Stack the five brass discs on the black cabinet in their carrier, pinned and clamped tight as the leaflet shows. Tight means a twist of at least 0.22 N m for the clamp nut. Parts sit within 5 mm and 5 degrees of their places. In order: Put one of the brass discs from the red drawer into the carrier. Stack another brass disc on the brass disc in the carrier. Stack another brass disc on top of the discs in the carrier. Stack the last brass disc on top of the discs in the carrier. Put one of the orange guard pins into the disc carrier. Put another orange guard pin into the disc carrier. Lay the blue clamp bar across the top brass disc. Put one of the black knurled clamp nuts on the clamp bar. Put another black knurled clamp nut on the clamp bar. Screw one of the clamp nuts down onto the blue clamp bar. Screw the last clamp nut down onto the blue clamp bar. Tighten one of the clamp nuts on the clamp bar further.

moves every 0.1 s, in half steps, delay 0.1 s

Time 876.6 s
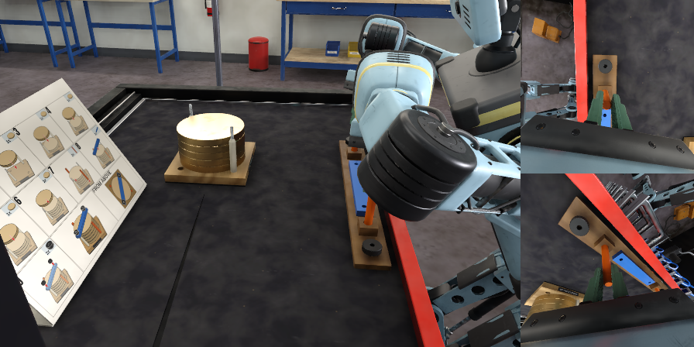C531 R561607492477592468579499439015e600575580 L552607412492597476405500532015e542557349

hold
R500498500 L500498500
R500490500 L500490500
R500478500 L500478500
R500466500 L500464500e510478501
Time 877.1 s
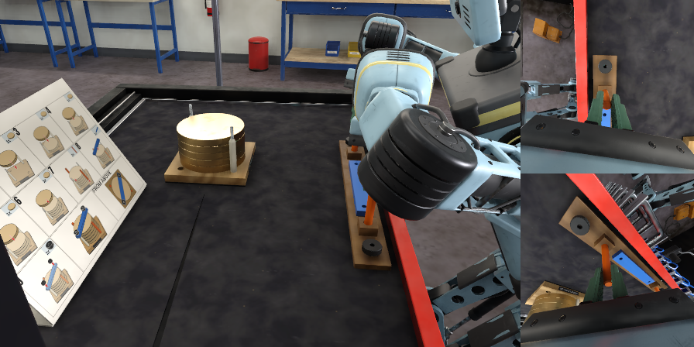C531 R561606492477592468579499439015e600575580 L552605412492597476405500532015e542557349

R492458502 L495458496
R457472510500504500500 L464472472
R418490519500508500500 L433490447
R398500525502508499500e473504483 L417500433e530530435
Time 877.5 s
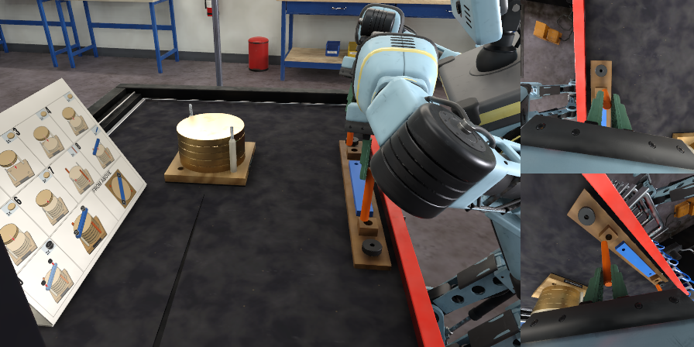C531 R552599494476592469578499437015e597573578 L545598406492597476405500532015e546557343

R396502526503508501500e471500480 L415500430500502500500e537516442
R397500528501510502500e469500477 L417496433e532516452
R399500526501510502500e467502473 L417498433499502503500
R398500525501508502500e466498471 L417500433499502503500
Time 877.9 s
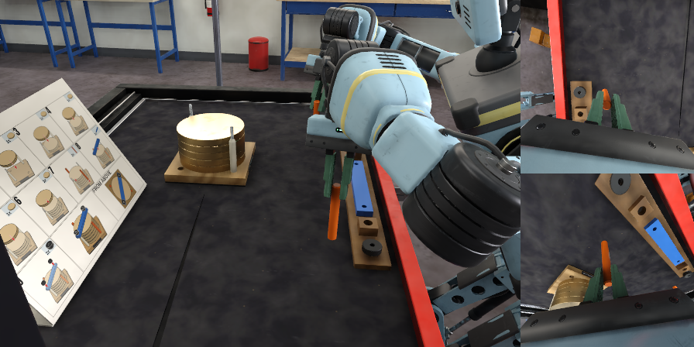C531 R532599499475592470574499433015e592573574 L529598394493597476405501532015e552560334

R396500526501508502500 L416500432500502500500
R396500526502510503500 L417500433500502500500
R398500525501510502500 L417498433
R401502518501510502500 L417498433499502503500
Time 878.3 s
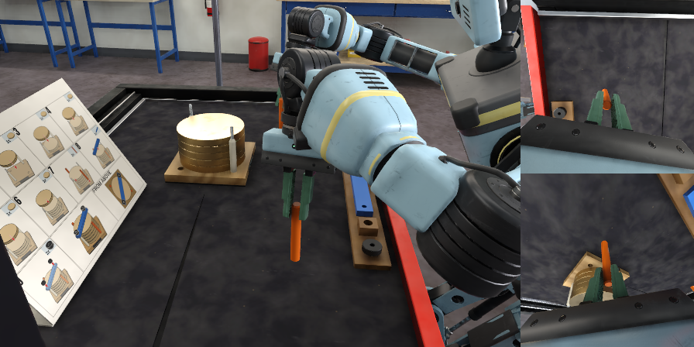C531 R507599505473592473569499428015e581573564 L509598377493597477406501534015e555566329

R408504507501508502500 L417498433499504503500
R422510491504508502500 L415500434e496498505
R442512482504508502500 L415500434498502501500
R464508482501506502500 L418498435498502501500
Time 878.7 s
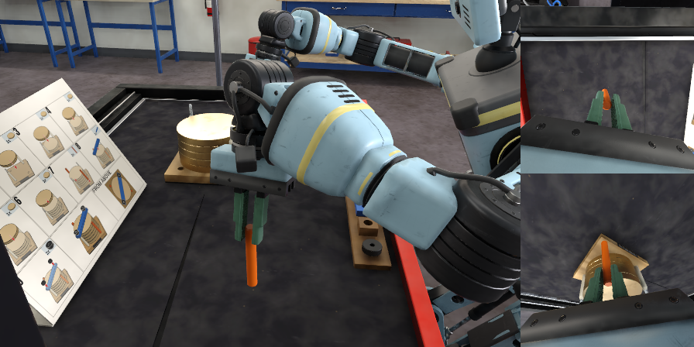C531 R490601504471593476565500424015e572573552 L490597363492597477406501535015e553566330

R479504489 L418498435
R491502496 L424498441499502503500
L434498449
R500500500 L453498465499502503500
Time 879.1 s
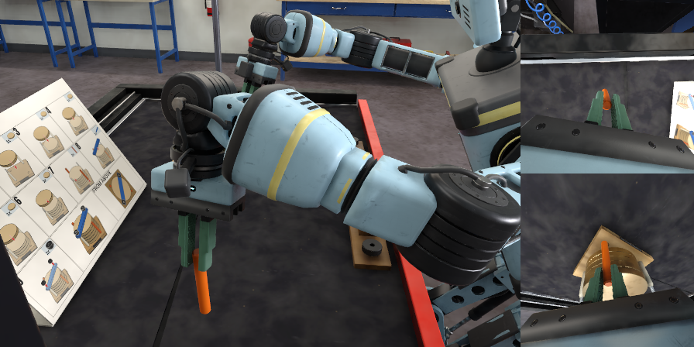C531 R488601502470592476564500423015e571573549 L474597350492597477407501536015e548566336

L472498482
L486500492
hold
L500500500
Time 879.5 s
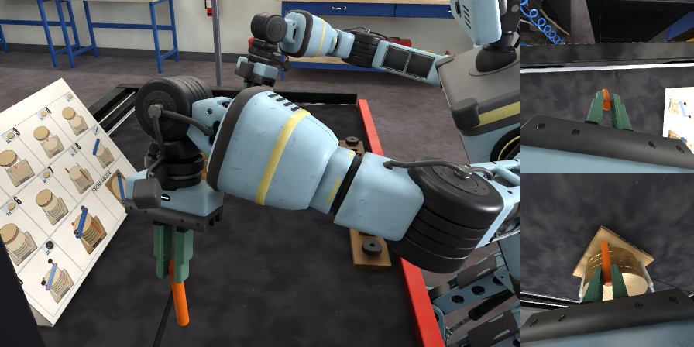C531 R488601502470592475564500423015e571573549 L471597348491597477407500537015e547565338

hold
hold
R491506494498500501500
R486510488496500500500
R489510490
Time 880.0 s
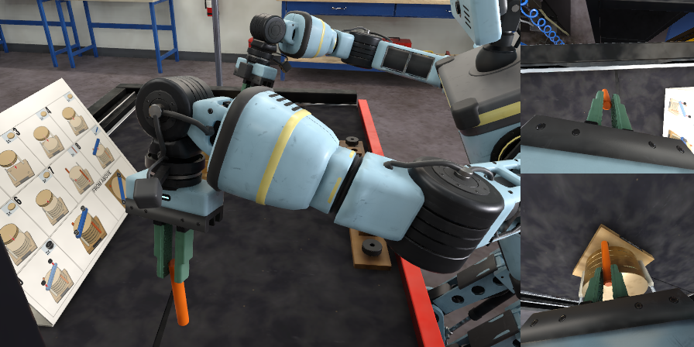C531 R486603501470592474564499423015e570574547 L471597348491597477407500537015e547565338

R497504495498500501500e500498500
Re504494502 Le503492501
hold
hold
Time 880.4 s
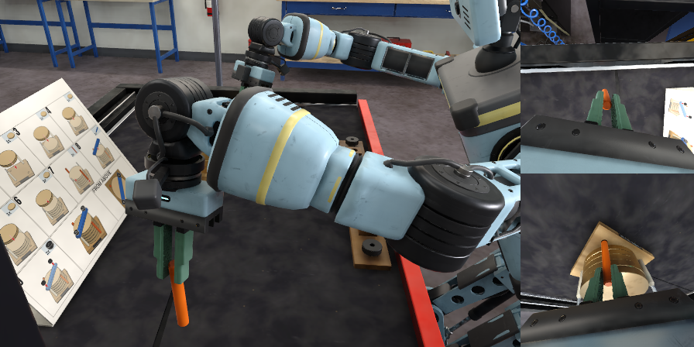C531 R486603500470591473564499423015e570573547 L471597348491597477407500537015e547564338

hold
hold
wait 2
R498502501
R498506501
